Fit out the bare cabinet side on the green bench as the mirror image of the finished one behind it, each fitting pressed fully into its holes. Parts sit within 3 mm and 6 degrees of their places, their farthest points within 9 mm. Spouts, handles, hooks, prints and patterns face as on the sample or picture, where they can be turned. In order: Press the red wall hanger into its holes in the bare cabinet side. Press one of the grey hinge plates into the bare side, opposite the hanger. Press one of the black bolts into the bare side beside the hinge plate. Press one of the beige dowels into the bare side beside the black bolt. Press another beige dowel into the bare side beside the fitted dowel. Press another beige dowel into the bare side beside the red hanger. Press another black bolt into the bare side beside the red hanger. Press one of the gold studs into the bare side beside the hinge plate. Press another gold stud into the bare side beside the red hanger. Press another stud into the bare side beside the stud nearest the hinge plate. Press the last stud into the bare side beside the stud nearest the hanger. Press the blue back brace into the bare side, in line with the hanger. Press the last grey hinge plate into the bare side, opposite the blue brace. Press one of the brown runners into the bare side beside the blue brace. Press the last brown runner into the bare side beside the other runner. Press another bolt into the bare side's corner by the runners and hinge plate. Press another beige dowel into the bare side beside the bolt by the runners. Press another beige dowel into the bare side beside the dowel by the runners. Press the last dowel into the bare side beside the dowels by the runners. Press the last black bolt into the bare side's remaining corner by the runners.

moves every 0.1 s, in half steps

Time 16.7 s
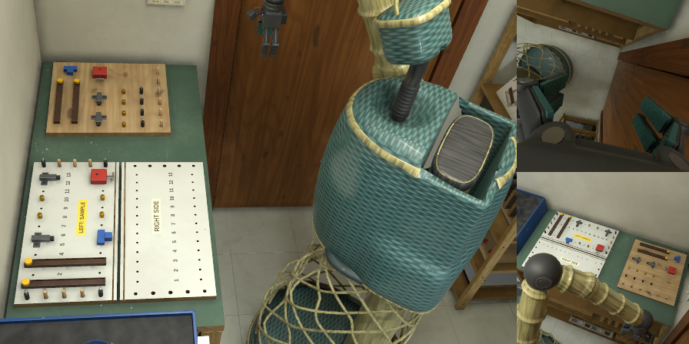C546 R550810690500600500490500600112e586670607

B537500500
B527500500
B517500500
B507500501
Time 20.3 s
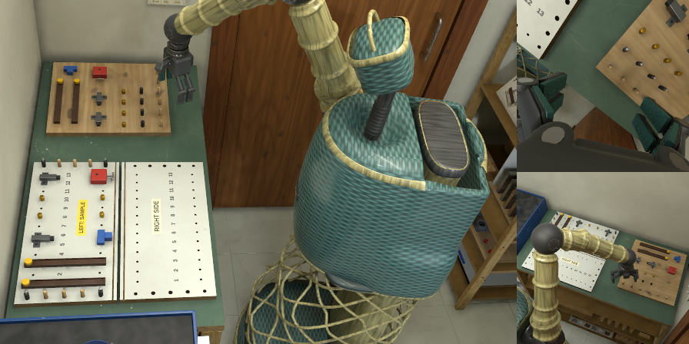C546 R482827639500600500445500583112e550687582

R477506520500488500460
R452512538500476500460
R433520553500470500460
R425522559500466500476e446526573
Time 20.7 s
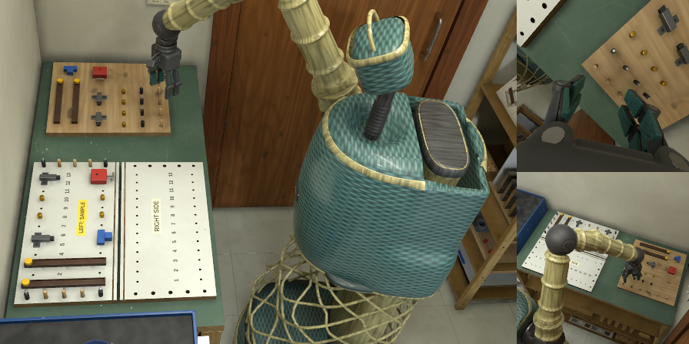C546 R471831647501600499431501572068e543689593

R423518560501462502500e446530575
R423518560501462502500e450532575
R422520561501464502500
R422520561501464502500
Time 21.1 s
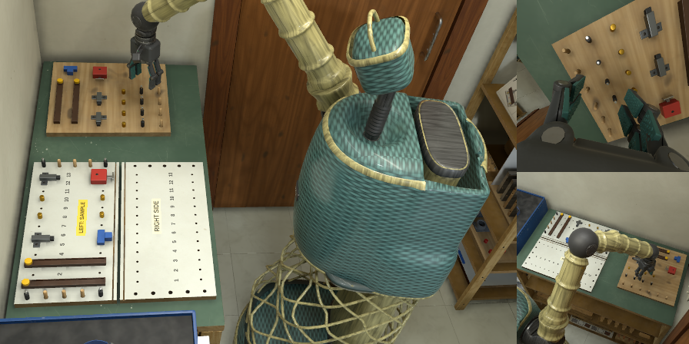C546 R454835661501600499413501550068e532697609

R422520561501462502500
R423520560501462502500
R423520560501464502500e456552565
R421520559501464502500e458556562
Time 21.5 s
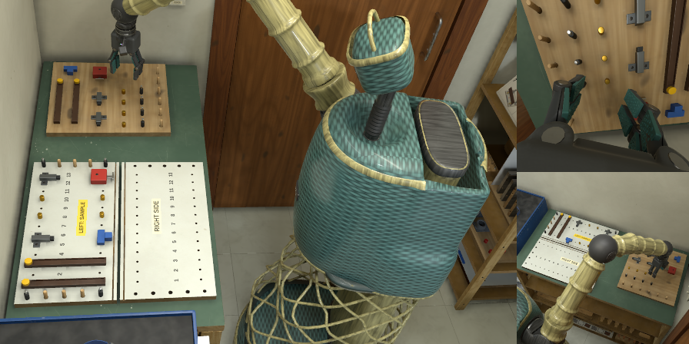C546 R437839674501600500403501524068e522707625

R421520559501462502500e460560565
R423520560501462502500e462562564
R426522556501464502500e464566559
R431524554501468502500e464570554
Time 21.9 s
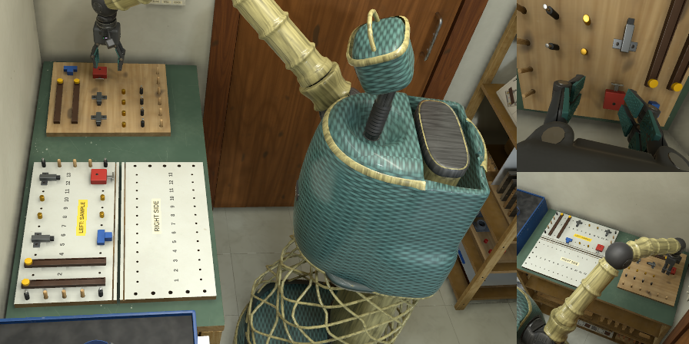C546 R420845687501600500400501496068e513722639

R446532539499476503500e470562541
R464536526499482503500
R482532512501490502500
R494524501
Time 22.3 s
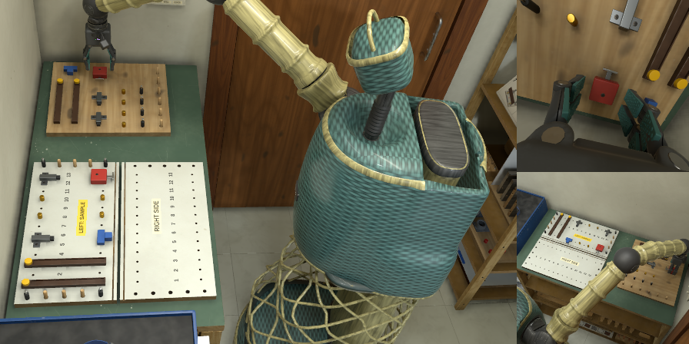C546 R413852693501600500401501485068e507733646

R500512496
hold
hold
hold
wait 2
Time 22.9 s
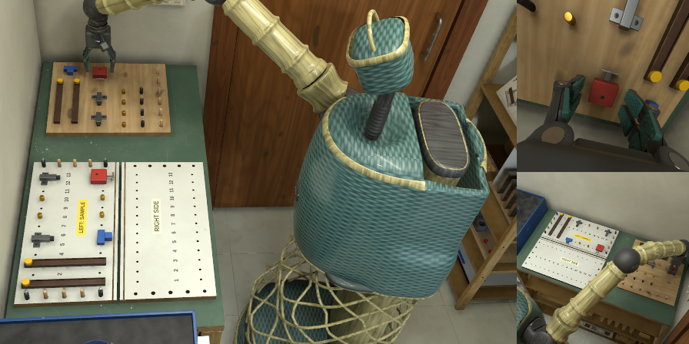C546 R414853692500600500401500485068e507734646

R501498497
R500496496
hold
hold
hold
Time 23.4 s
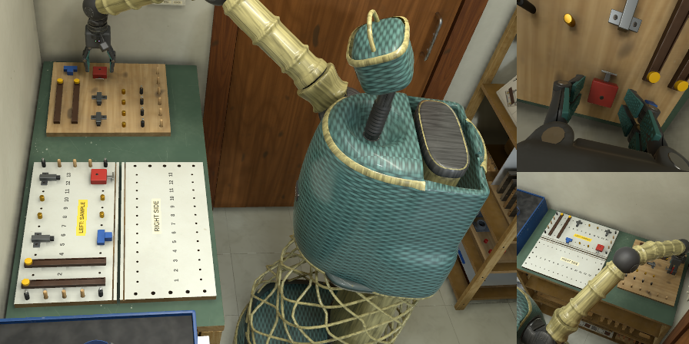C546 R413853692500600500401500485068e507734646

hold
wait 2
R497508499
R494516501
R496522500
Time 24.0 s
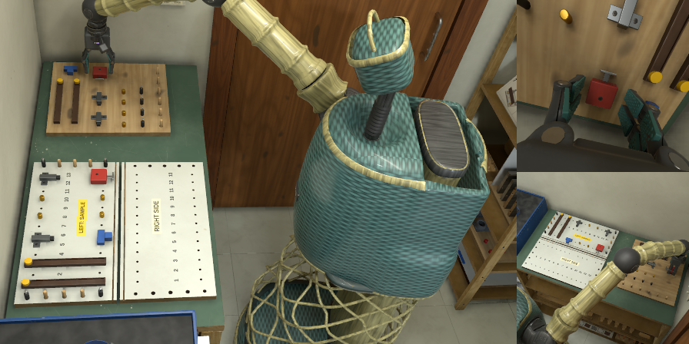C546 R413855692500600500401500485068e506735646

R500522500
R502516499
hold
R499500498
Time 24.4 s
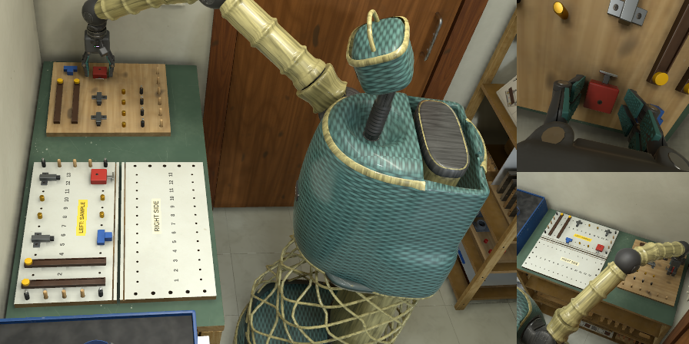C546 R413858692501600500401500485068e505737647

R502500499500500500460
R502500499500500500460
R500498500501500502460
R497498499501500502460
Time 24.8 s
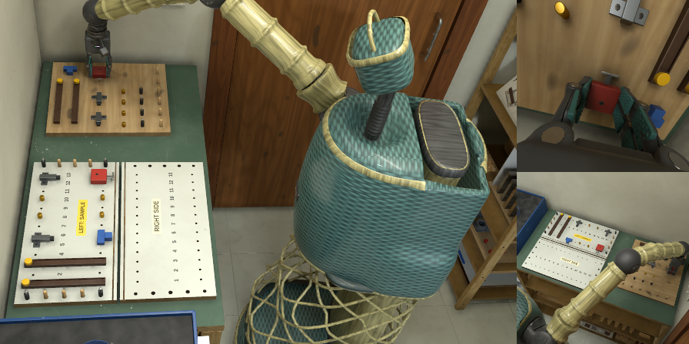C546 R413858693500600500401500485047e505737647

R499498498500500500490
R499498498500500500490
R499498498501500502490
hold
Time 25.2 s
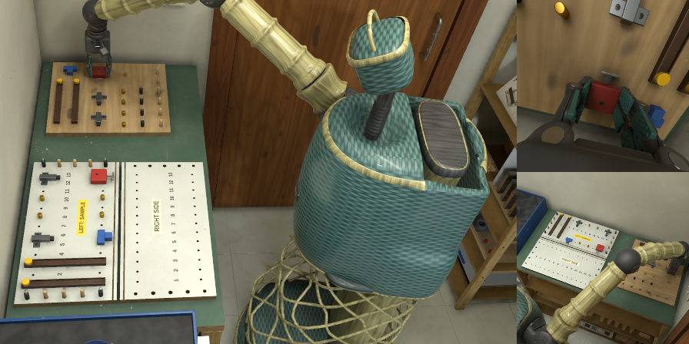C546 R413858692500600500401500485047e505737647

hold
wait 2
R499486498
R499470498
R499452498
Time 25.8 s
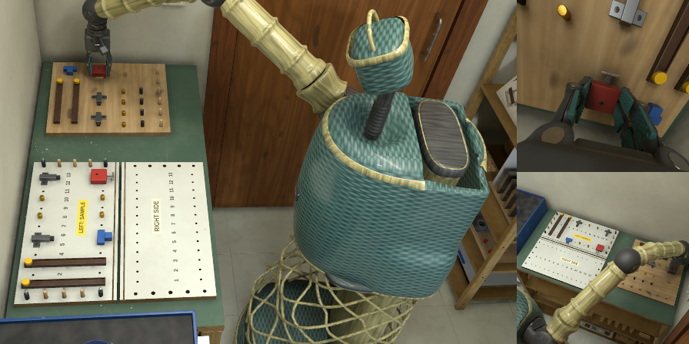C546 R413856692500600500401500485047e506735646

R502442492498504501500
R515442465500514500500e518452465
R529452432500526500500e518440438
R538468411499532498500e517440422
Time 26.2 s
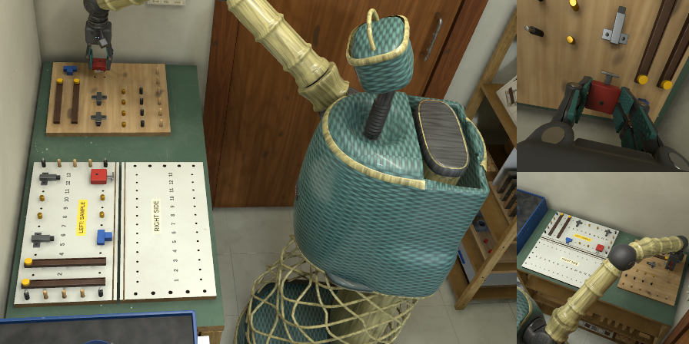C546 R416844685499600500400499496047e510725639

R540486403499536498500e515448419
R539498405499538498500
R541502404499538498500
R542500402499536498500
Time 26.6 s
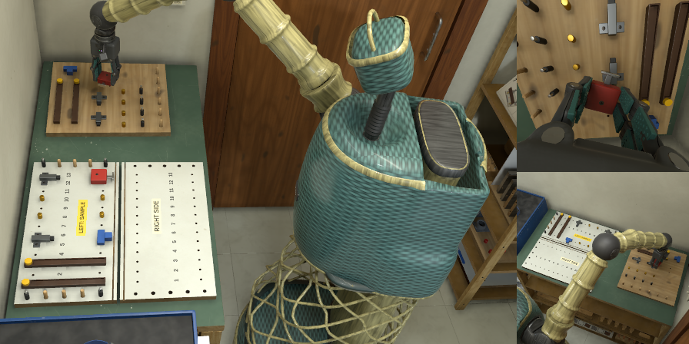C546 R425843664499600500403499524047e514714622

R542498402499536498500e515470410
R540498403499538498500
R540500403499538498500
R541500404500536500500
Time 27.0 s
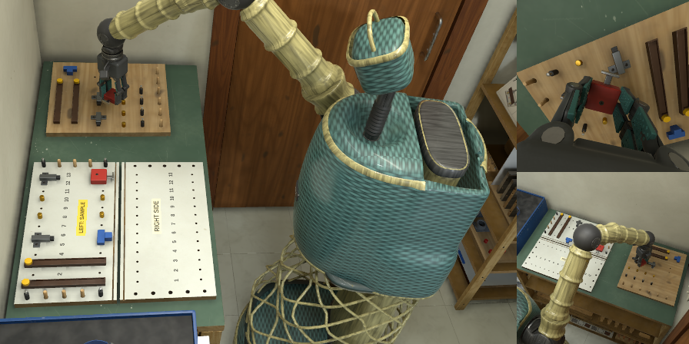C546 R434843643500600500414500551047e518708602

R541500404500536500500e523484405
R540498403499538498500e526488401
R540500403499538498500e529490411
R541500404499538498500e535480440
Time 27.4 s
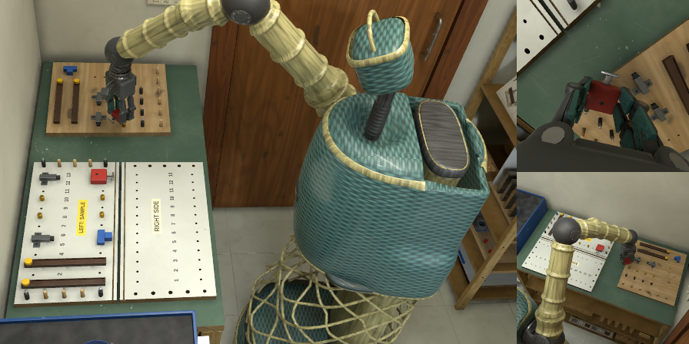C546 R443843622500600501432499573047e524705581

R541500404497538499500e539472472
R541498404498536501500e541470487
R541500404499536498500e540472490
R540500403499538498500e537476489
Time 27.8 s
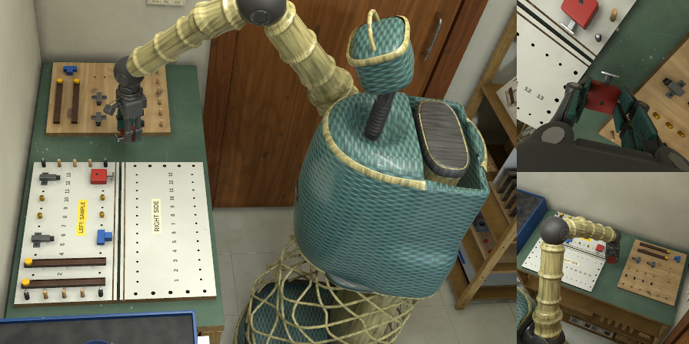C546 R452843601500600501455499589047e533699575

R540500403499538498500e535478490
R539506408498536501500e527482492
R536516416498532501500e515490499
R524532439497524499500e493500515
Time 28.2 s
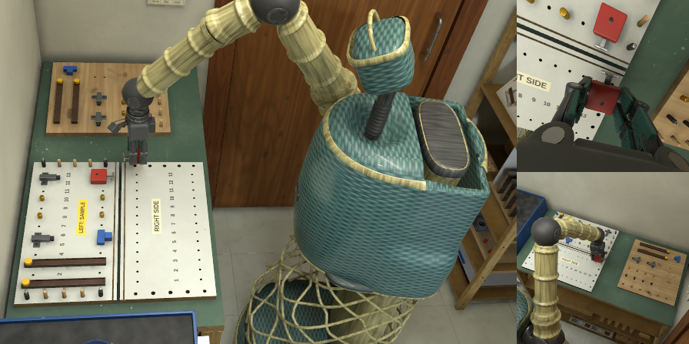C546 R460845581499600501481499598047e539695572

R513544466497514499500e476512518
R504542486e474516510
R503530496500502500500e481514503
R502512499
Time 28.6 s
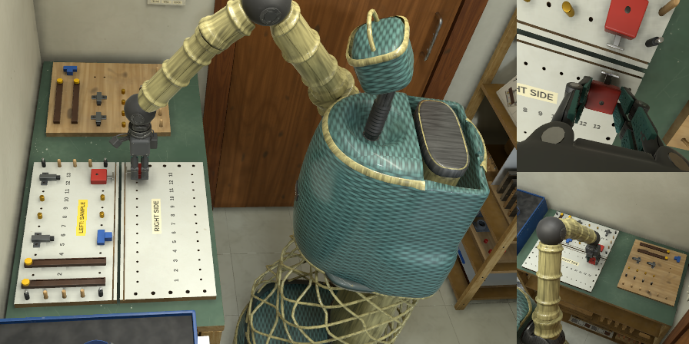C546 R462853576500600500487500599047e534698574

hold
hold
R500500500
hold
R500502500
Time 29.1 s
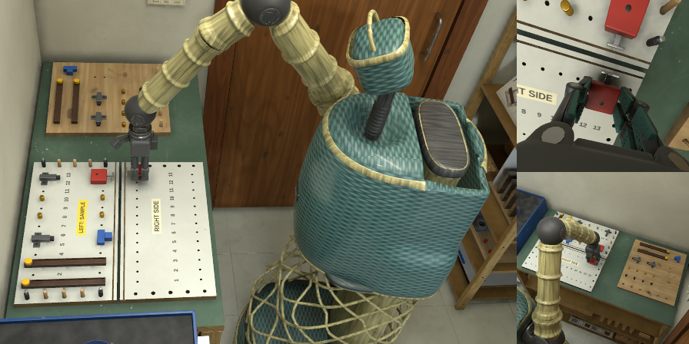C546 R462853576500600500487500599047e534698574

R501502502
hold
hold
hold
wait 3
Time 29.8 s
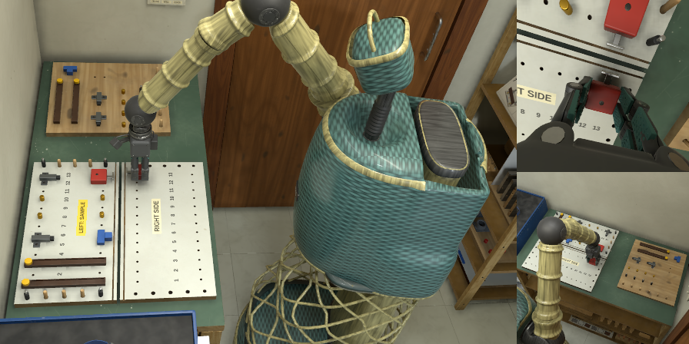C546 R462854576500600500487500599047e534699574

R503498496
R505500493500498500500
R504502495
R502504499
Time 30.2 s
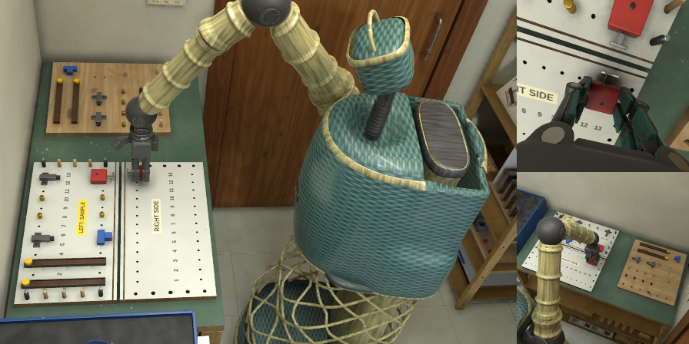C546 R463854575500600500486500599047e534699574

R500506500
R500508500
R500510500
R500512500
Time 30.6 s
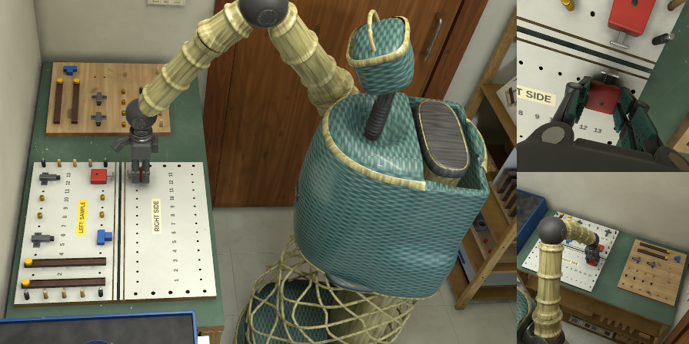C546 R463856575500600500486500599047e533699574

hold
hold
hold
hold
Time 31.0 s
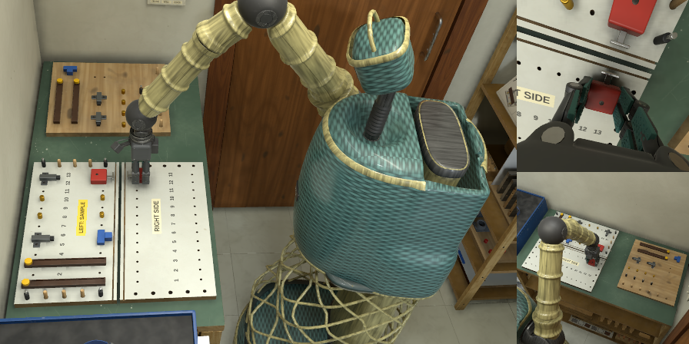C546 R463857575500600500486500599047e532700574

hold
R500506500
R500512500
R500516500
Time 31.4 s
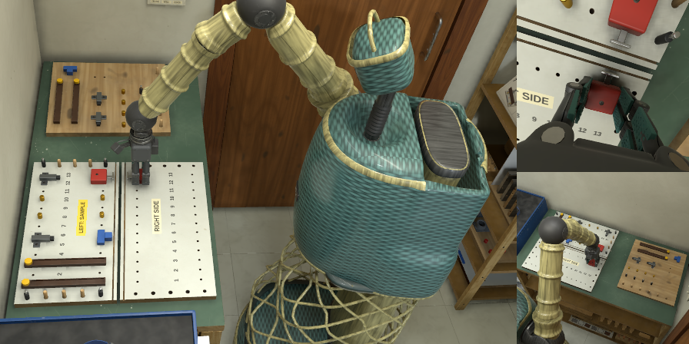C546 R463858575500600500486500599047e531700574

R499518498
R499524498
R500528500
R500530500
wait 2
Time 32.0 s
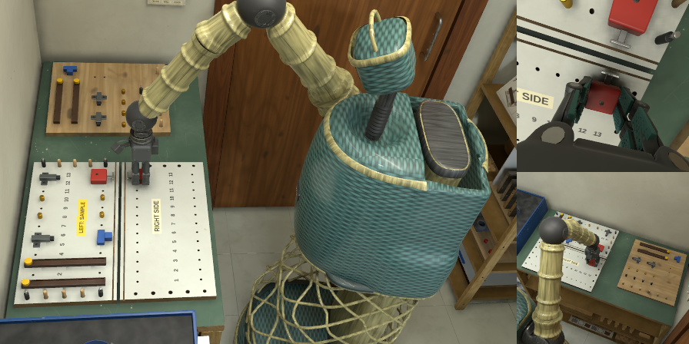C546 R463858575500600500486500599047e531701574

R500514500
R500500500
R500496500
hold
R499494498
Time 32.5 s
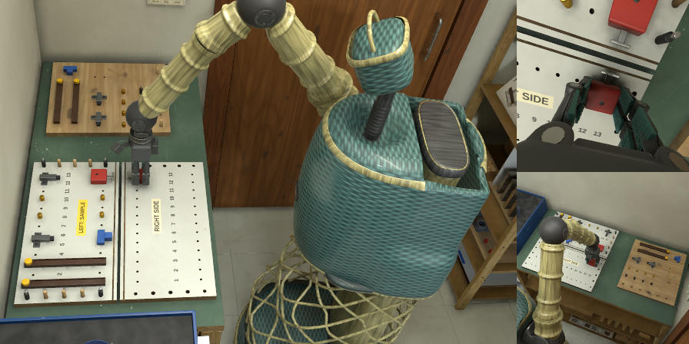C546 R463858575500600500486500599047e532700574

hold
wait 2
R502494499500500500513
hold
hold
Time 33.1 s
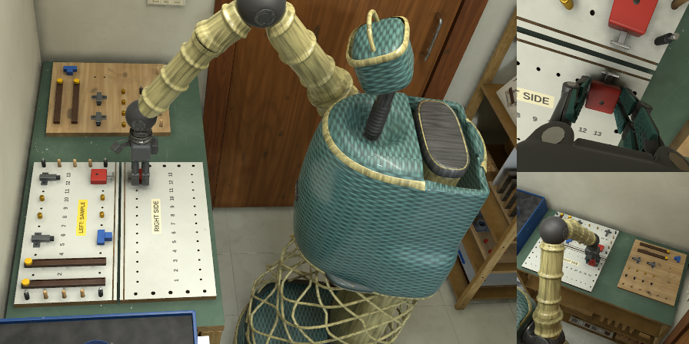C546 R463857575500600500486500599060e532700575

hold
R499486503
R497458504500498500500
R492444518500490500476
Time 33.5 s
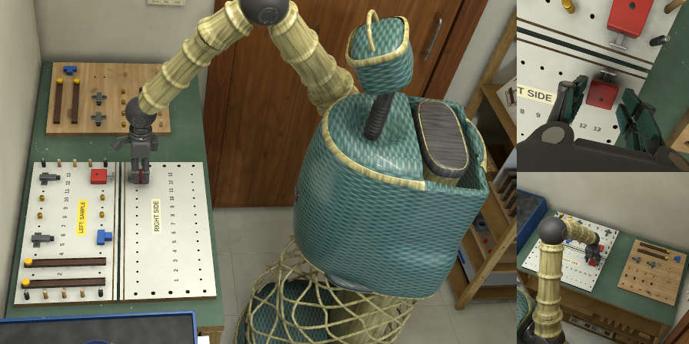C546 R462853576500600500486500599060e535698575

R479454546502478499500
R466474567500468500500
R461492571500464500500
R465498569500464500500
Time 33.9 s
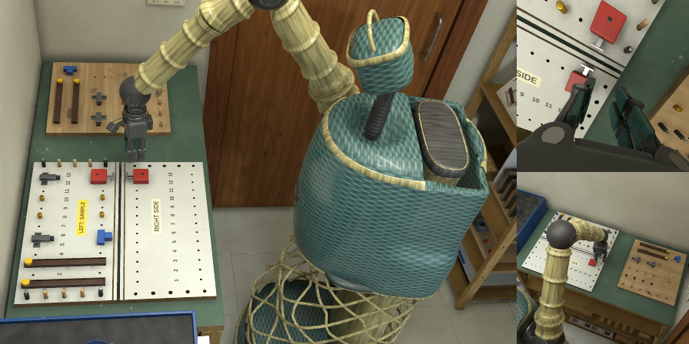C546 R456846588500600500465500594036e534696588

R466498567500464500500e477510567
R464500568502464499500e478512564
R462500569502464499500e478514569
R465500569500466500500
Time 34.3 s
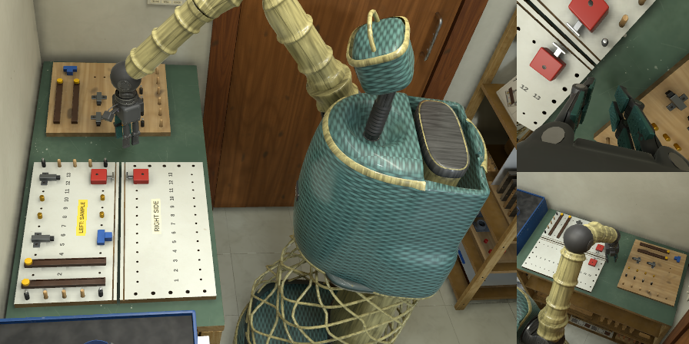C546 R448846603501600500440501580036e529698604

R465500569501466502500
R465500569501464502500
R464498568501464502500
R464500568500464500500
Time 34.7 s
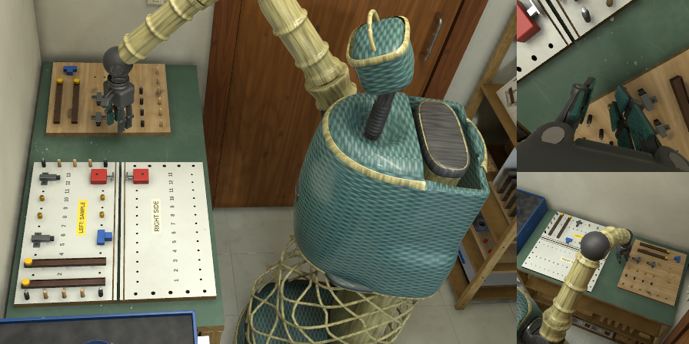C546 R440846618500600500421500561036e526703621

R465500569500464500500
R465498569501464502500
R465498569501464502500
R464498568503466501500
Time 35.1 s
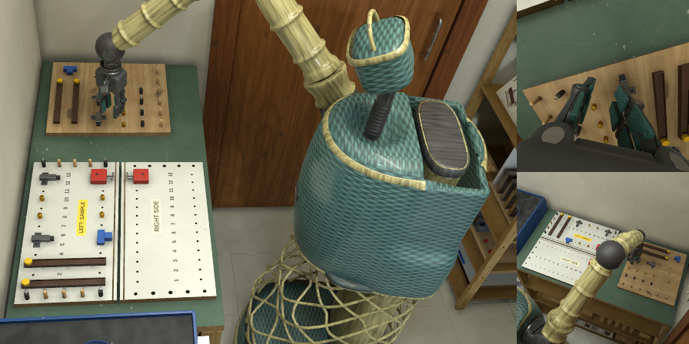C546 R433846634500600499407500537036e524709637

R464500568502466499500
R466500567500464500500
R465500569501464502500
R465502569501464502500
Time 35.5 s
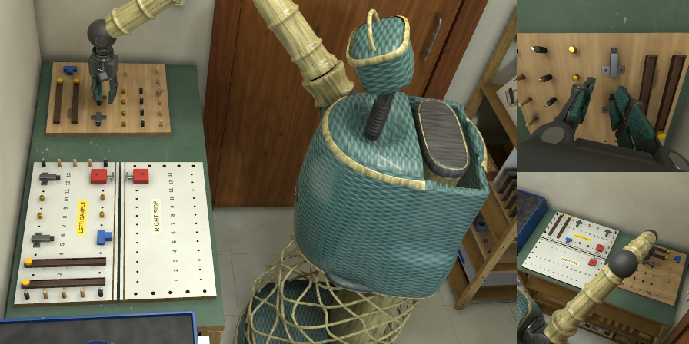C546 R424846649500600500401500511036e522717650

R464506568500464500500
R468516558500470500500
R477528545501478502500
R487532526501486502500
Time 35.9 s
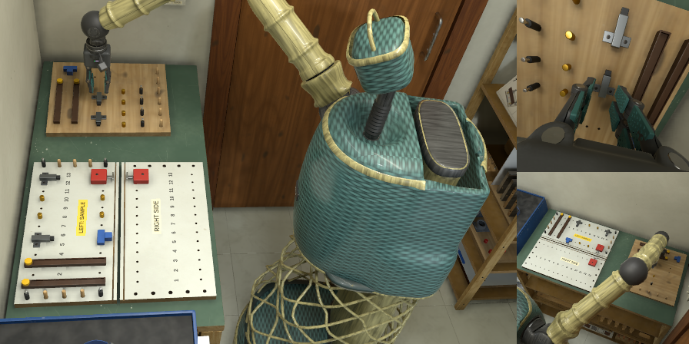C546 R418850662501600500401501488036e519727660

R495526507
R499518498
R501506497
hold
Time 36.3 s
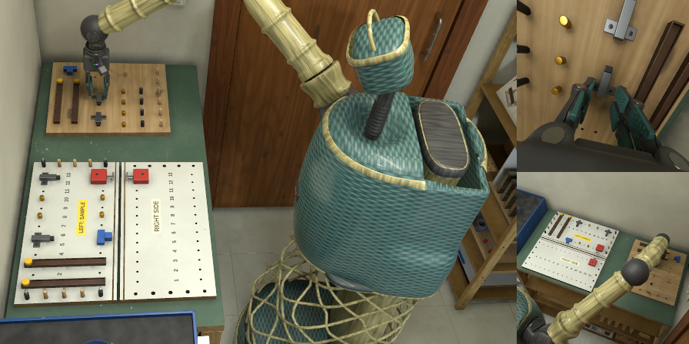C546 R417854663500600500401500485036e518730661

hold
hold
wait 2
R501498497
hold
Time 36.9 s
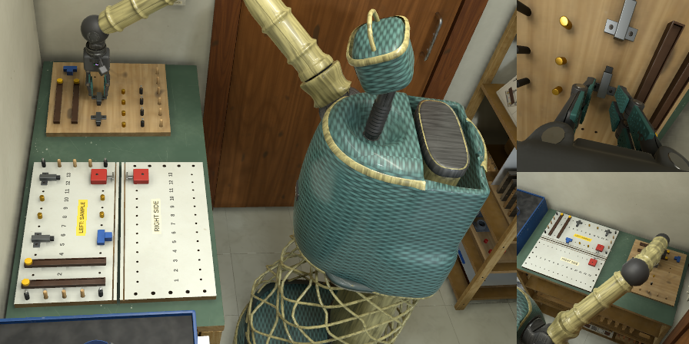C546 R417854663500600500401500486036e518729661

hold
hold
R500498500
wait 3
R499502498500498500500
R498506496
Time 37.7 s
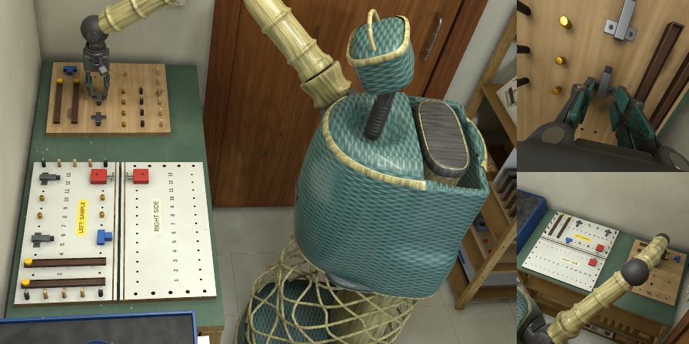C546 R417854663500600500401500485036e518730661

R499514498
R501518497
R502516499
R500508500
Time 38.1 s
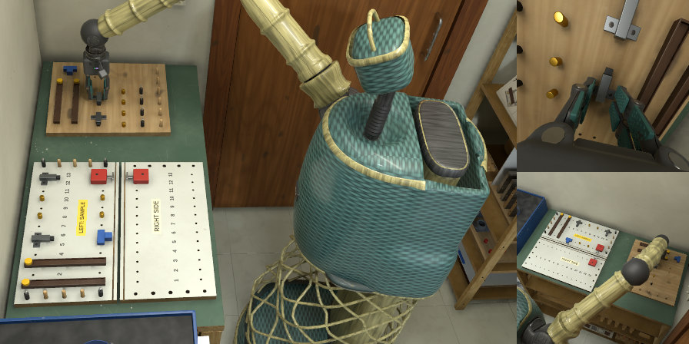C546 R417858663500600500401500485036e516731661

hold
hold
R501498497500500500464
hold
hold
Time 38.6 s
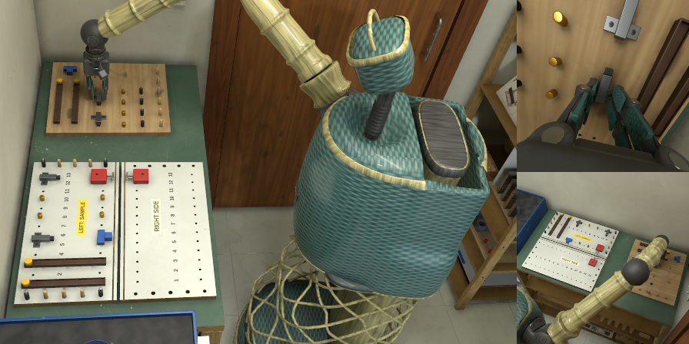C546 R417858663500600500401500485018e516731661

hold
hold
hold
R499488498
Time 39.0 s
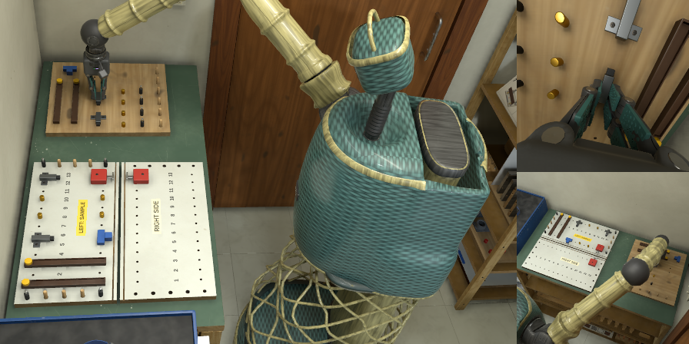C546 R417858663500600500401500485015e516731661

R499472498
R499454498
R504442495501502502500
R527442474500514500500
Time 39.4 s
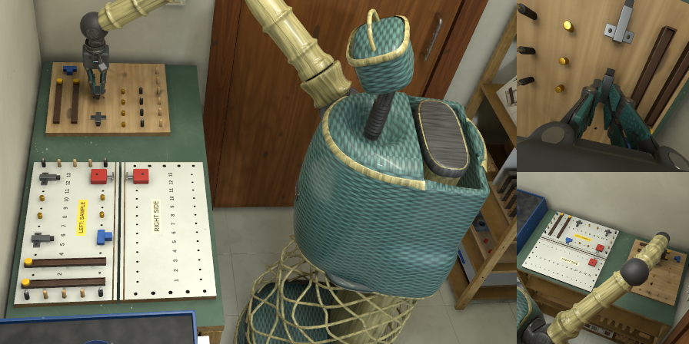C546 R417849662500600500401500485015e519727661

R551452452500526500500
R566470437500534500500
R570488432499536498500
R570498432499538498500
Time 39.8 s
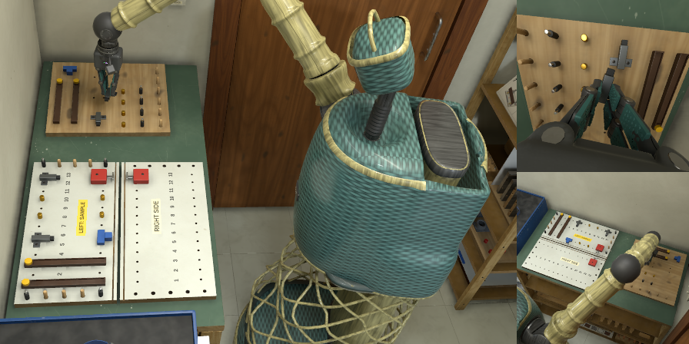C546 R430842650499600500400499509015e527713652

R570502432501538497500
R572500431501538497500
R570498432499536498500
R570498432499538498500
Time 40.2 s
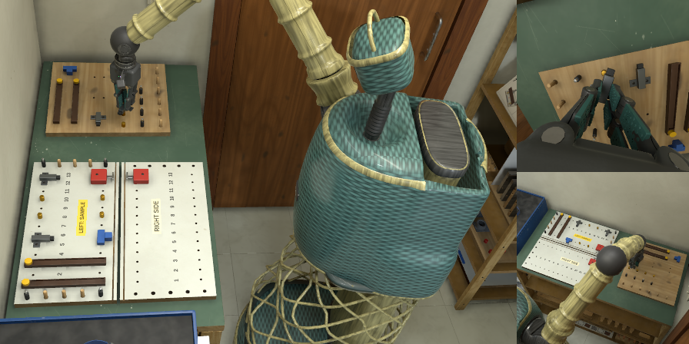C546 R445842635500600500407500536015e533702639

R571500434499538498500e527458424
R570500432500536500500
R569498430500536500500
R570498432499538498500
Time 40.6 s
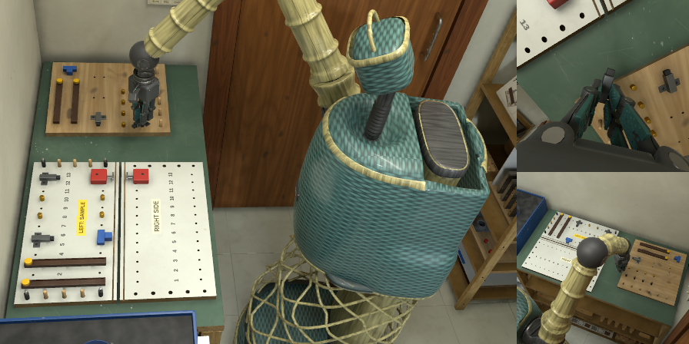C546 R461842621500600501421499562015e540693621

R568500433499538498500
R570500432499536498500
R572500431498536501500
R570500432498536501500
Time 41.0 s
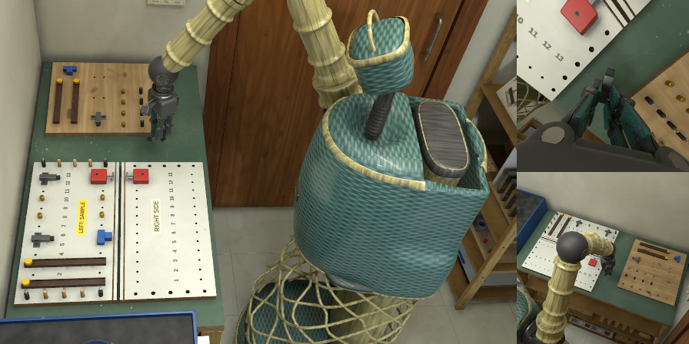C546 R476843606499600500442499581015e547687605

R570500432499538498500
R568500433499538498500
R570500432499536498500
R568506433497536499500
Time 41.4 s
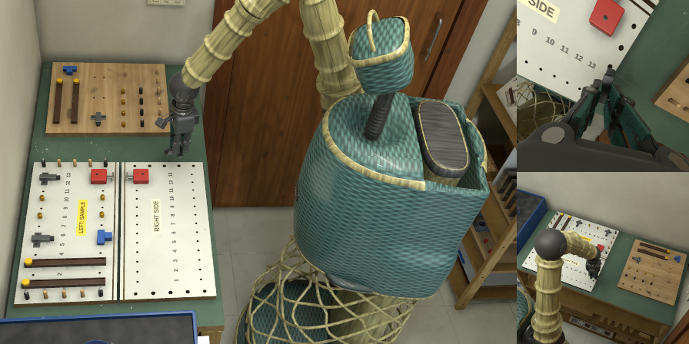C546 R492843591500600501467499594015e556683589

R562516439497534499500
R544534455499524498500
R526546472499514498500
R509542488
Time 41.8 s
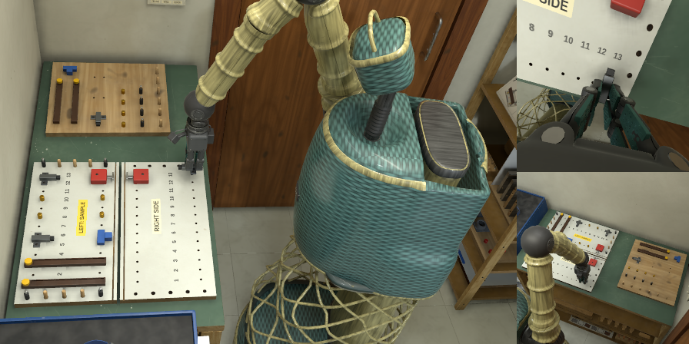C546 R502849581500600501486499599015e557684579

R501528497
R500512500
hold
hold
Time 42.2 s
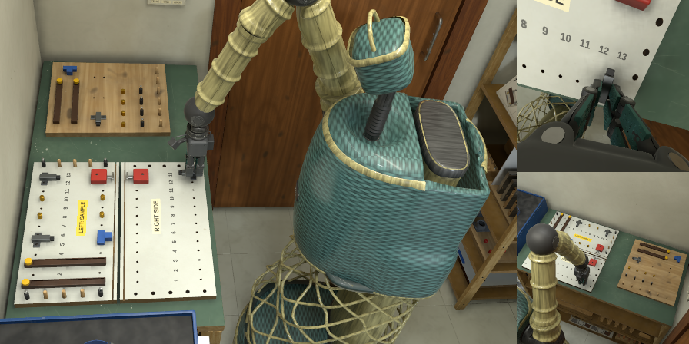C546 R502853581500600500486500599015e553686580

hold
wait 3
R501500502
hold
hold
